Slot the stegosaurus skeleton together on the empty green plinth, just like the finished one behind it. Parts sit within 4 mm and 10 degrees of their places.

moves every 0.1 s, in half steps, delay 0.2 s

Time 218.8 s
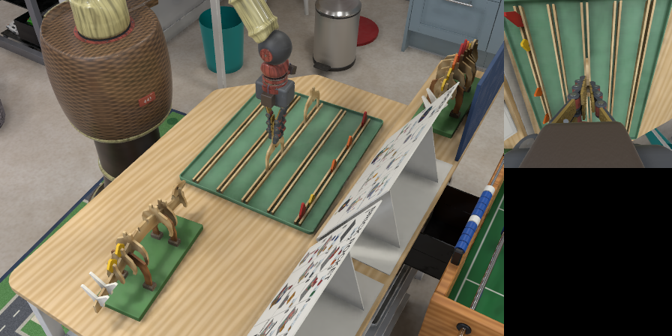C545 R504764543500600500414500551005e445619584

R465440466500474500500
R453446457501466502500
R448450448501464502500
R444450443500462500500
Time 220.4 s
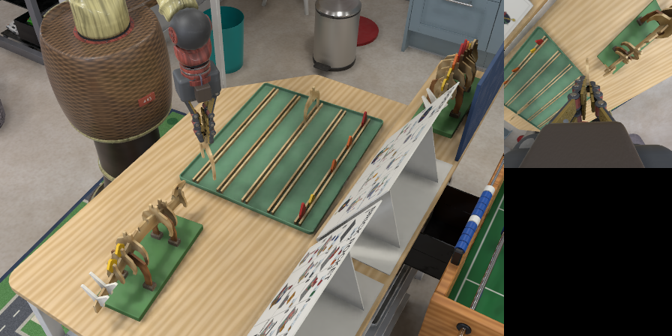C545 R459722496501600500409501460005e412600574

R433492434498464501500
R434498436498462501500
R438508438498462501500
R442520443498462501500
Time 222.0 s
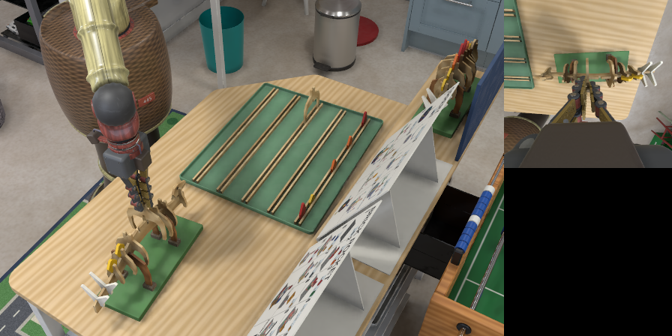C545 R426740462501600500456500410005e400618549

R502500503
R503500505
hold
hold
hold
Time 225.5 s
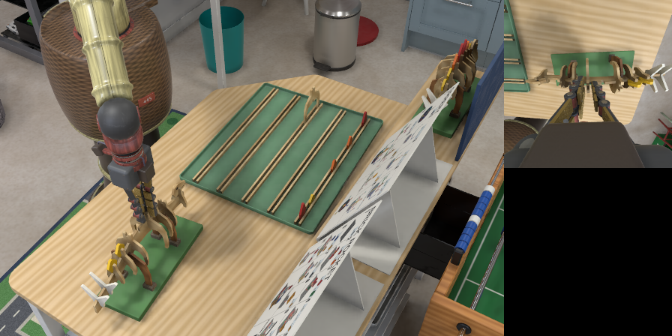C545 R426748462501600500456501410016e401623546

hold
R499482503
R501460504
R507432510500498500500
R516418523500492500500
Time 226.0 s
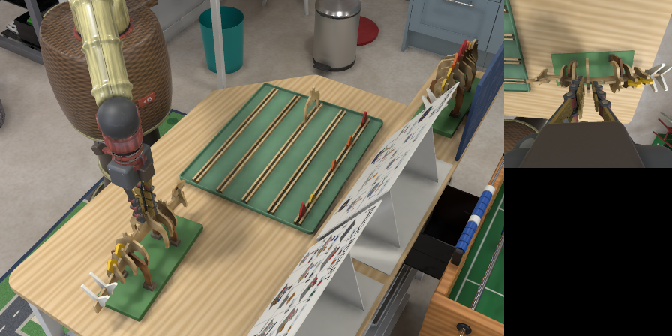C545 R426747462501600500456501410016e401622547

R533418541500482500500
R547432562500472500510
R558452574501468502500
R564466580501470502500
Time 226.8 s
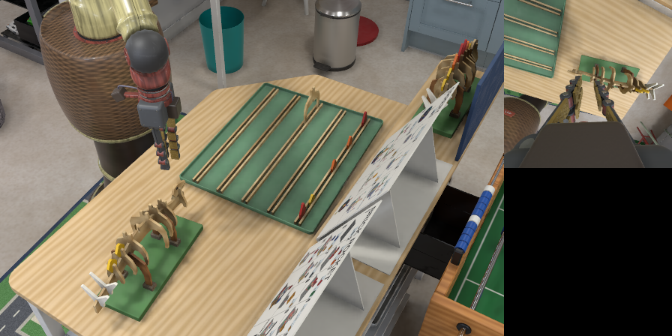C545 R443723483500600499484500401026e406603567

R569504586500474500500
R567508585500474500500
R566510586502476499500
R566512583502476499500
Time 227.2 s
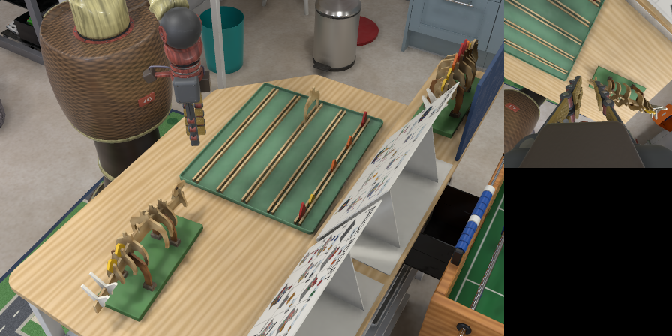C545 R458722501500600499504499400026e411598577

R566514583502476499500
R566518583502478499500
R565520581502478499500
R564520583502476499500
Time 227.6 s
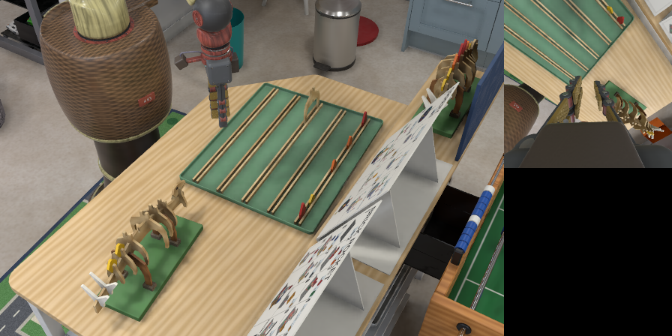C545 R473725519500600499522499402026e417597585

R564522583502476499500
R565524581502478499500
R565526581502478499500
R565526581501476497500
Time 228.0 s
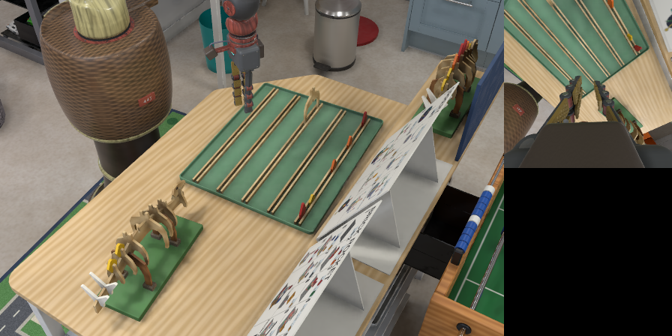C545 R487729536500600500538500408026e424597591

R564528580501476497500
R564528580502476499500
R562530581502476499500
R563532578501476497500
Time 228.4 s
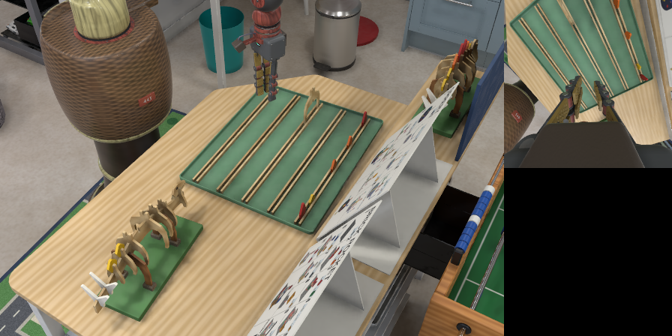C545 R502734554500600499554500416026e432600597

R563534578501476497500
R560536578502474499500
R562538576502472499500
R561540575501472497500
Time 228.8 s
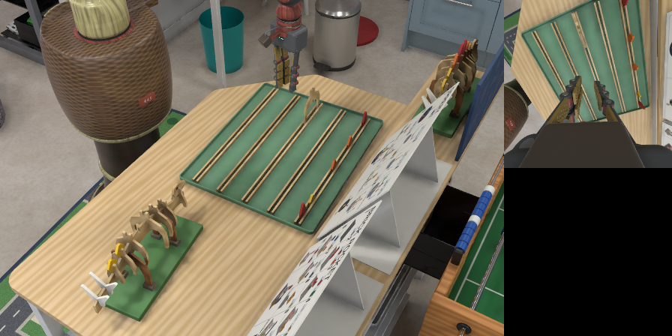C545 R516741571500600500568500427026e442605603

R557544570501472497500
R550544563501474497500
R533540545502482499500
R517532525
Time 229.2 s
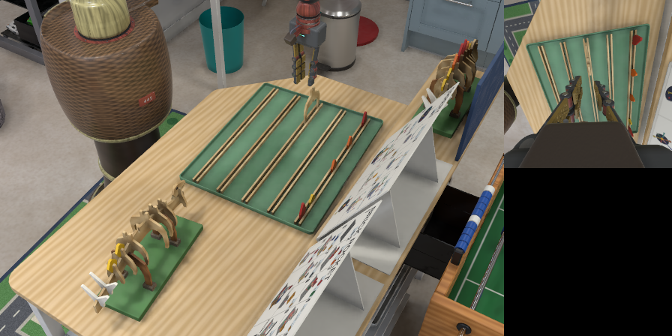C545 R529750588500600499582500442026e453613610

R506518508
hold
hold
hold
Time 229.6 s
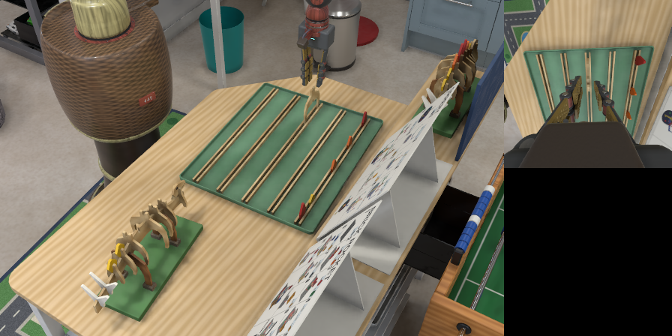C545 R535757594500600500586500449026e458619612

hold
hold
R496500498
R495500496
hold
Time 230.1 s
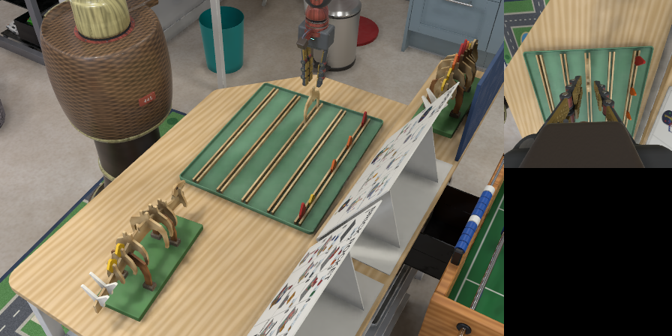C545 R535756594500600500586500449026e458618612

hold
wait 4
R497508499
R496518498
R496530498
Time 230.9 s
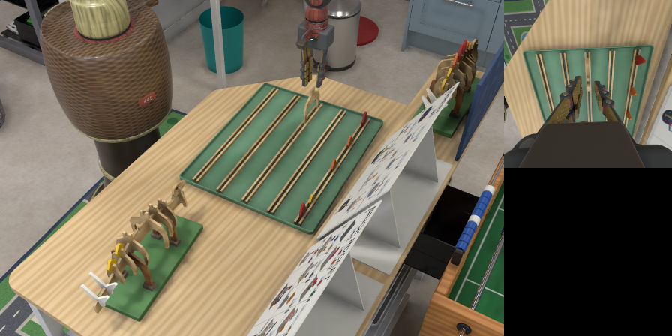C545 R534756594500600500586500449026e458618612

R499534498501500497500
R498530501
R498518501
R497508499
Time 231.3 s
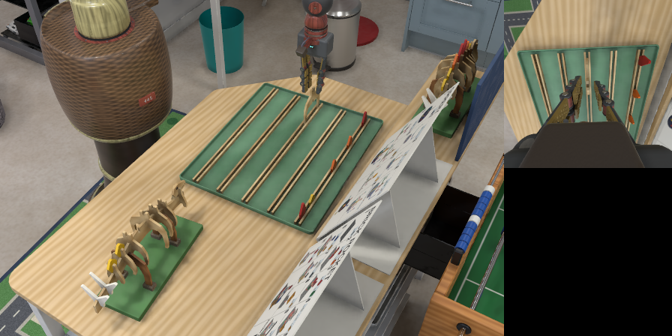C545 R534763593501600501586500449026e460622611

R497504499
R497502499500500500474
hold
hold
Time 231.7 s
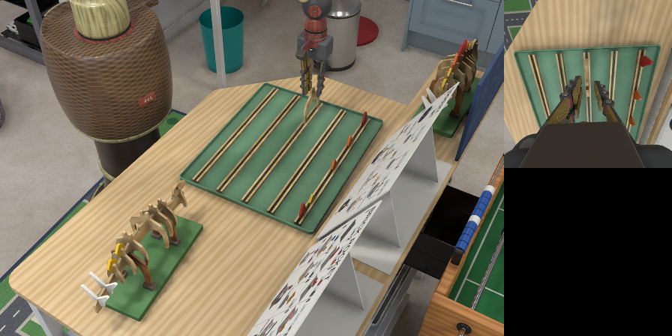C545 R535765593501600500586499449026e461623611

hold
hold
hold
hold
hold
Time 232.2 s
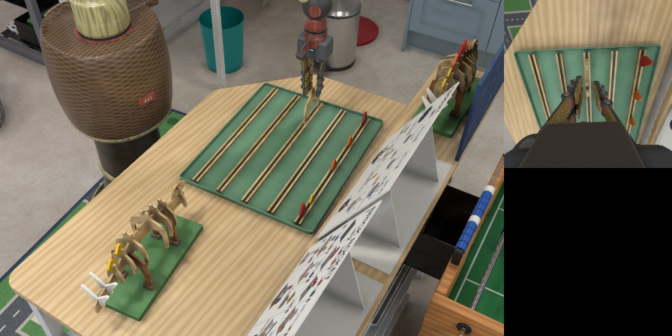C545 R535765593501600500586499449019e461623611

hold
hold
hold
hold
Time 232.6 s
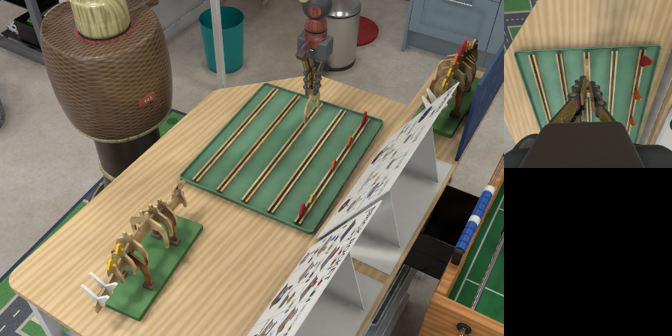C545 R535765593501600500586499449006e461623611

R497480499
R493460497
R482440481500508500500
R467434462500518500500
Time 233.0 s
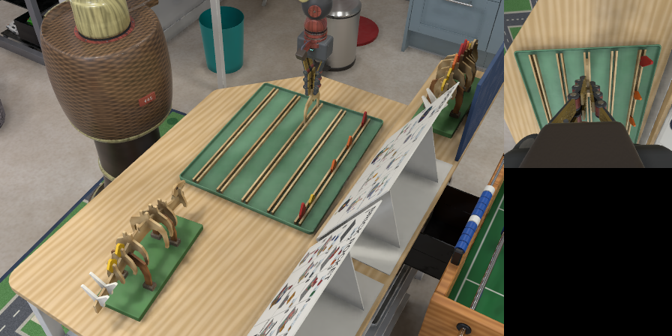C545 R534764593501600500586499449005e460622611

R451436442500524500500
R440444430499528503500
R437452425499530503500
R437454425500528500500
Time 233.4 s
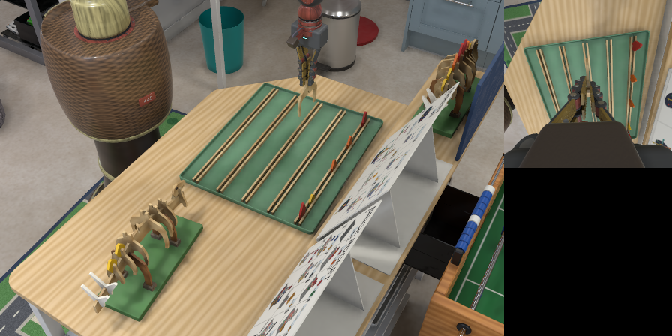C545 R528750586502600500580499440005e452612609

R434456424500526500500
R433456422498524501500
R434460421499524503500
R433462420499524503500
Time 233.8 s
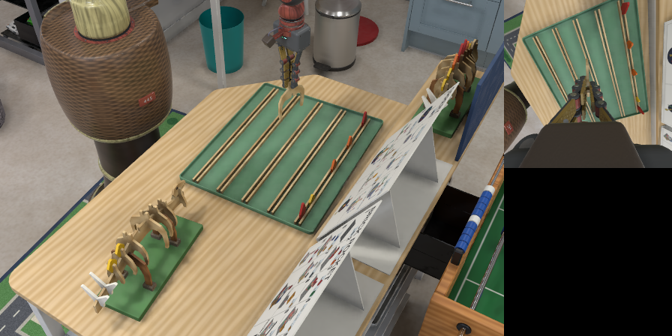C545 R515740569502600501566499424005e440604602

R433464420498522501500
R430464419498522501500
R430466419498522501500
R432468418499522503500
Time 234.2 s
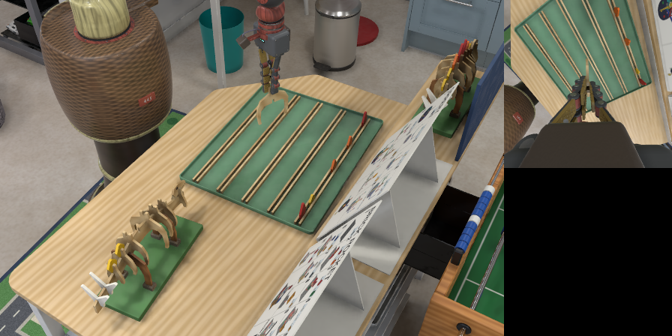C545 R501731552501600500552499414005e430599597

R432468418499522503500
R432470418500522500500
R432472418500522500500
R429474418498522501500
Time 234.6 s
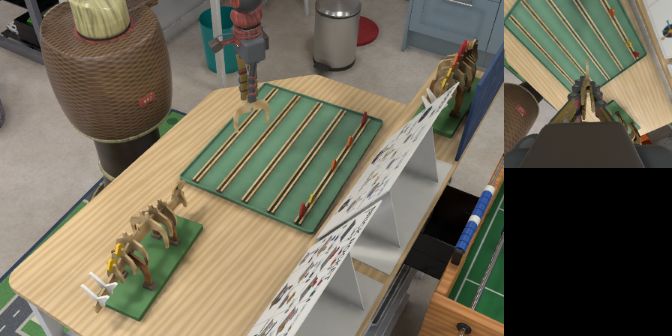C545 R487724535501600500537500407005e422596592

R429476418498524501500
R431478416498524501500
R431480416498522501500
R431484416498522501500
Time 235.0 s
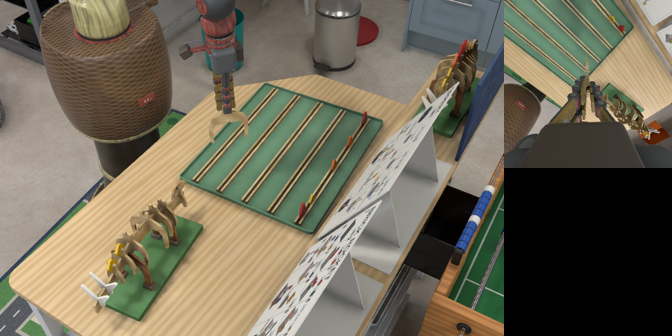C545 R472718517501600500520500402005e415595586

R429486418498524501500
R431488416498524501500
R429494418498524501500
R429498418498524501500
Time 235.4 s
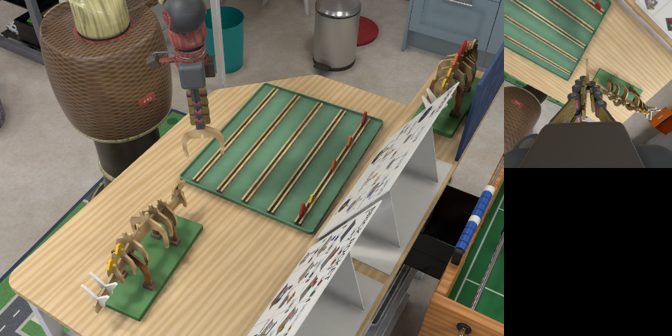C545 R458714498501600500503500400005e409596578

R429502418498524501500
R431508416498526501500
R432520418500528500500
R433530420498528501500
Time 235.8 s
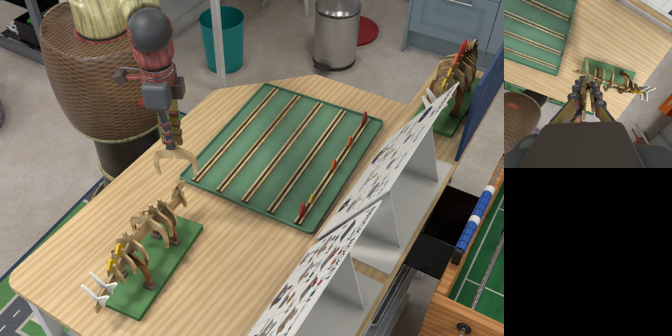C545 R443713480501600500485500401005e404601568

R437548429498528501500
R444562436498528501500
R458578453497520499500
R473584468
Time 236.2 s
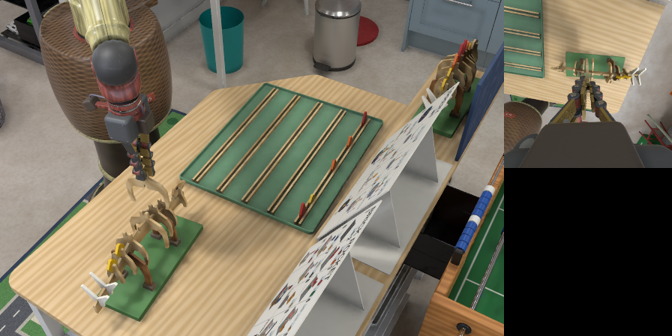C545 R429719462501600501465501406005e400610555

R487572487498502501500
R496548498
R502524503
R501508504497500499500
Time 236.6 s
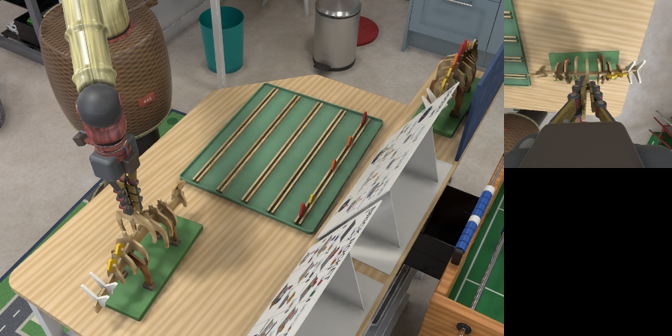C545 R422735454501600501456501410005e398621545

R501500504
hold
hold
hold
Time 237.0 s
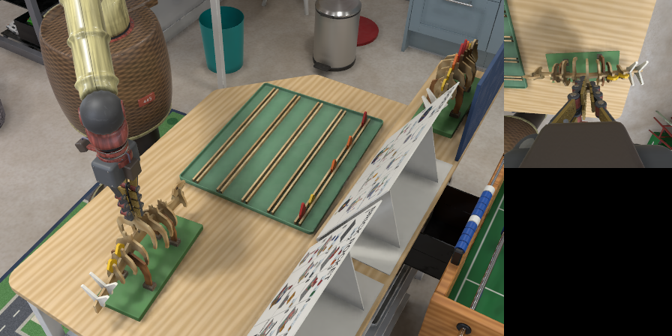C545 R422738454501600499456500410005e398622545

R502500503
R503500505
hold
hold
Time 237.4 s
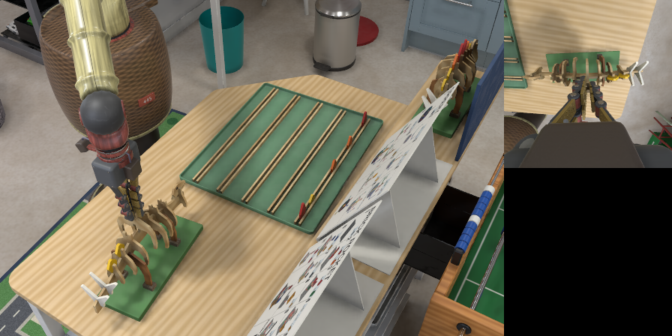C545 R422738454501600500456500410005e398622545

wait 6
R499500506
hold
hold
hold
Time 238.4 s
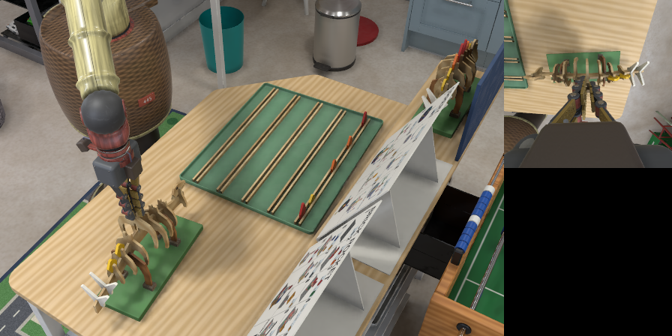C545 R422738454501600500456500410005e398622545

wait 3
R501502502
R501506502
R501510502
R501510502
R501510502
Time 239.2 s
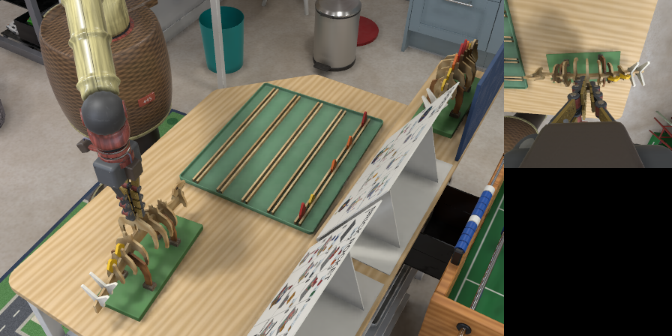C545 R422739454501600500456500410005e398622545

R499510503
R499512503
R499510503
R501512504
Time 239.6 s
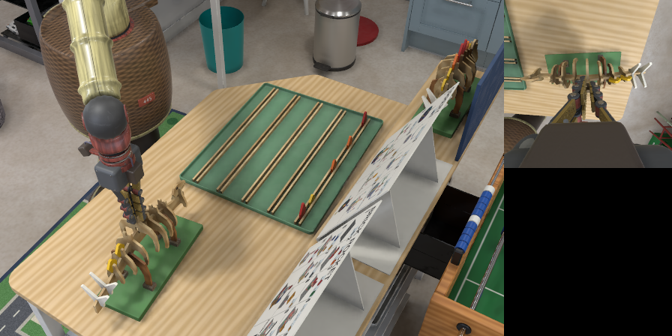C545 R422741454501600499456500410005e399623544

R501516504
R501518504
R499516503
R499516503
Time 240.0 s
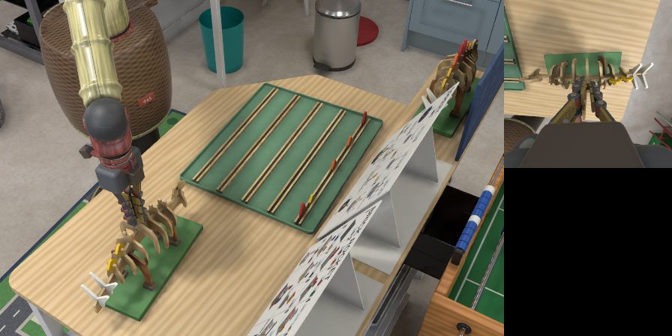C545 R423743454501600499456500410005e399624544

R501518504
R499524506
R498526504
R499516503
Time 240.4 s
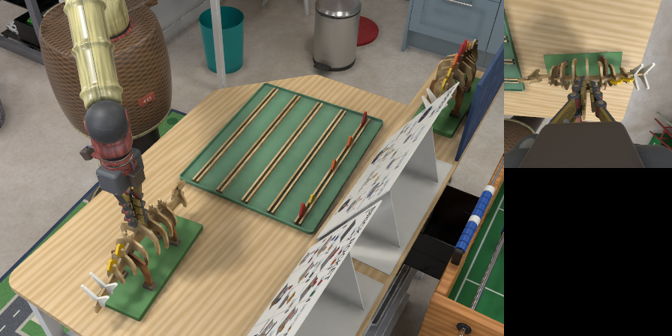C545 R423745454501600499456500410005e399625543

hold
hold
R499504503
R499502503500500500510
hold
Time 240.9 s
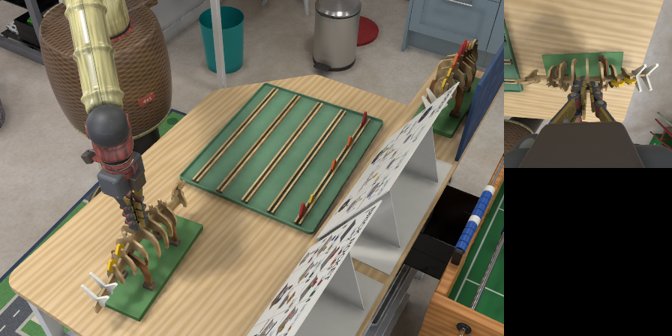C545 R423747454501600500456500410005e399626543

hold
hold
hold
hold
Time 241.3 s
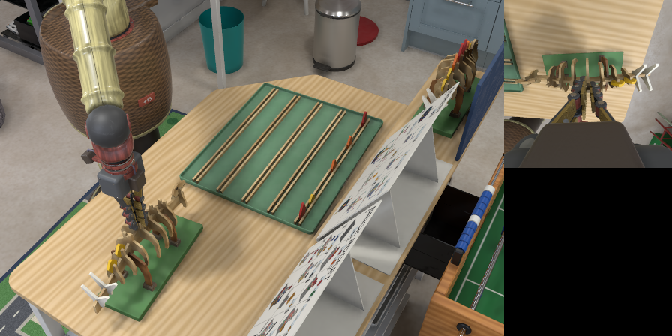C545 R423747454501600500456500410006e399626543

hold
hold
hold
R499482503
R501462504500502500500
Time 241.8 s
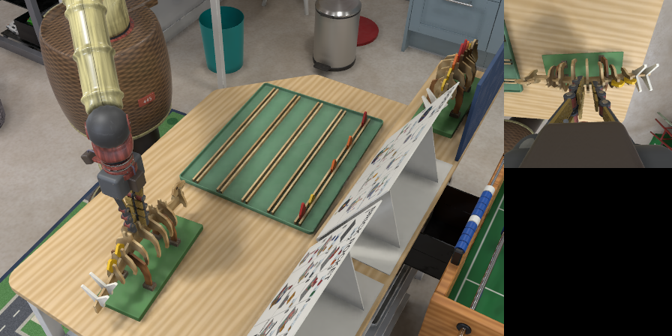C545 R423747454501600500456500410016e399626543

R510438508500506500500
R520432515500512500500
R537440518500522500500
R550462527501532502510
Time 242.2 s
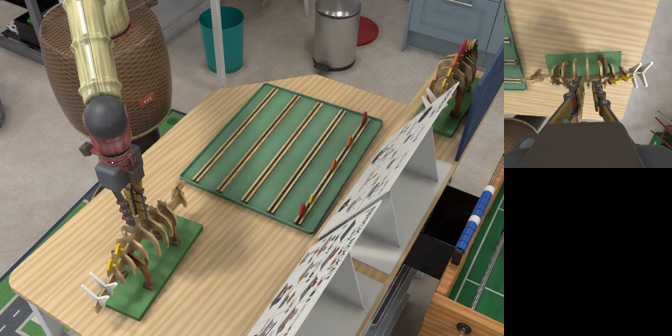C545 R423740455501600500454500411016e399622545

R562482530501536502500
R570494535500536500500
R575504539500536500500
R579508541500536500500
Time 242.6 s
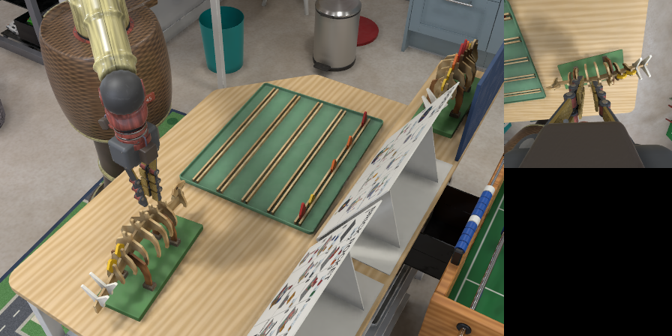C545 R433730459500600499437500422017e403617550

R584516542500536500500
R587522542502536499500
R588530544502536499500
R588532544499536498500
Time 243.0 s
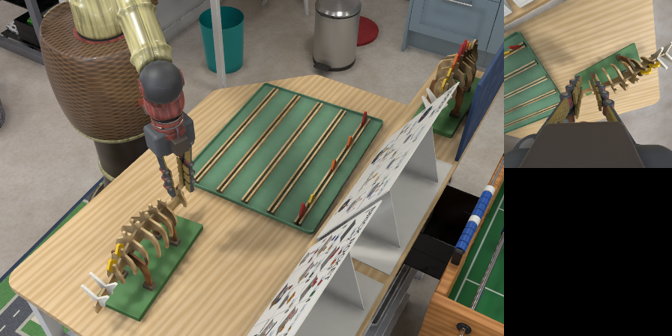C545 R450732467500600499418499442026e412617554

R589534546499536498500
R589536546500536500500
R588540544502536499500
R587542542501536497500
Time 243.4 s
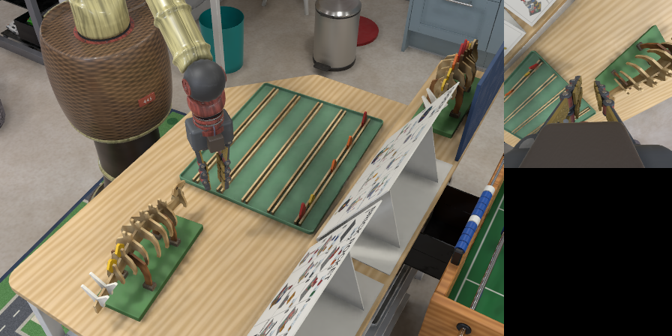C545 R470738476500600500406500466026e422620556

R584542542499534498500
R584544542499534498500
R584548542499536498500
R583550540499536498500
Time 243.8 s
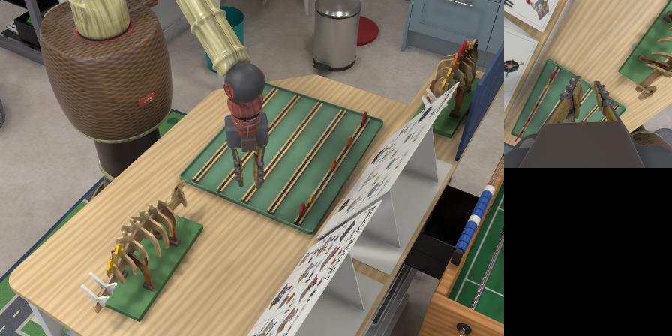C545 R489747485500600500400500492026e433627558

R580552540501536497500
R578552539501536497500
R575554539499536498500
R570552535499536498500
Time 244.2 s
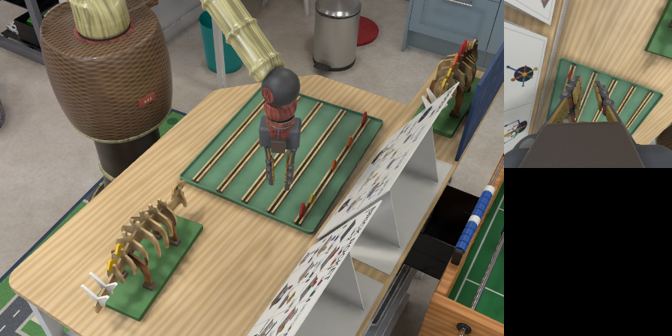C545 R507758494500600500402500519026e444637560

R559550530501534497500
R547548523501530497500
R530542516499518498500
R517532510
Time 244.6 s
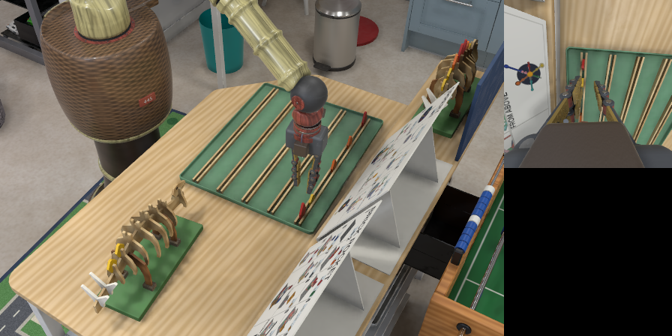C545 R523769501500600500410500544026e454649562

R506518505
hold
hold
hold
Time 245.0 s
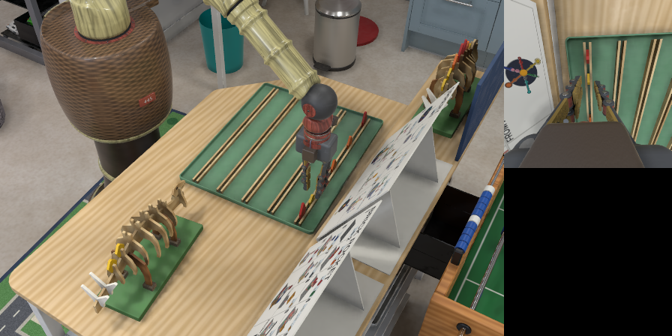C545 R528776504500600500414500551026e457655563

hold
hold
R493500497
hold
hold
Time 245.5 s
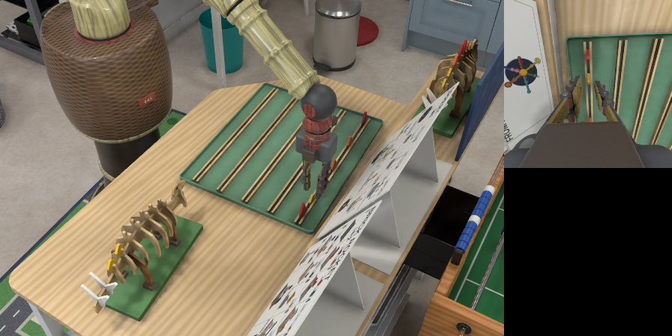C545 R528776504501600500414501551026e457655563

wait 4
R497514502
R495528503500502500500
R495534503
R497526499498500501500
